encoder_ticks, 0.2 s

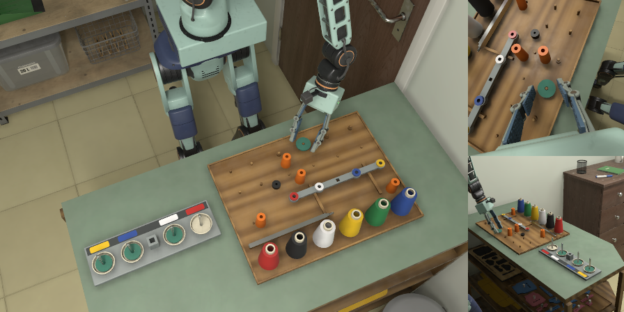R joints -44 40 -4 122 -53 31 -36, 407 154 40, 27 -36 -89, -80 -59 0, 56. Torso joints 407. Base. Camera 993 -283 1221, -45 17 -87, 38 93 -2
1550,2508,2002,3440,1442,2396,1635,56,407,0,0,2048

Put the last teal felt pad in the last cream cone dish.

1550,2508,2002,3440,1442,2396,1635,39,406,0,0,2048
